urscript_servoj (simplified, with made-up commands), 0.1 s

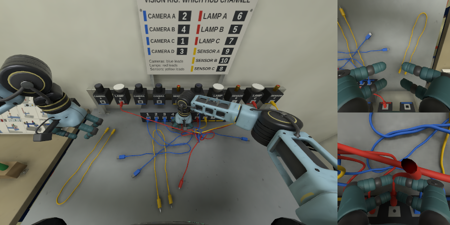R joints 76 22 -90 79 -104 81 147, 519 -75 29, 3 0 -100, -1 100 0, 0, tips 19 -8 108, 19 7 108, -19 11 108, -19 -12 108. L joints 84 80 -63 131 -77 106 143, 345 288 236, -1 0 -100, 0 100 0, 25, tips 19 21 109, 19 -21 109, -19 -21 109, -19 21 109. Torso joints 734. Base. Head 0 47. Camera 133 1 574, 68 0 -73, 0 -100 0
right: servoj([1.3212, 0.3896, -1.5690, 1.3798, -1.8090, 1.4224, 2.5734])
right: rq_move(255)
right: set_thumb([0.019, -0.008, 0.108])
right: set_index([0.019, 0.007, 0.108])
right: set_middle([-0.019, 0.011, 0.108])
right: set_ring([-0.019, -0.012, 0.108])
left: servoj([1.4612, 1.3885, -1.1042, 2.2806, -1.3428, 1.8559, 2.4890])
left: rq_move(197)
left: set_thumb([0.019, 0.021, 0.109])
left: set_index([0.019, -0.021, 0.109])
left: set_middle([-0.019, -0.021, 0.109])
left: set_ring([-0.019, 0.021, 0.109])
set_torso([0.734])
set_base([0.000, 0.000, 0.0000])
set_head([0.0001, 0.8151])

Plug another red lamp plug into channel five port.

right: servoj([1.3236, 0.3583, -1.5654, 1.3121, -1.8062, 1.4162, 2.5364])
right: set_thumb([0.019, 0.004, 0.098])
right: set_index([0.019, -0.010, 0.092])
right: set_middle([-0.019, -0.007, 0.092])
right: set_ring([-0.019, 0.006, 0.093])
left: rq_move(196)
left: set_ring([-0.019, 0.020, 0.109])
set_base([0.000, 0.000, 0.0004])
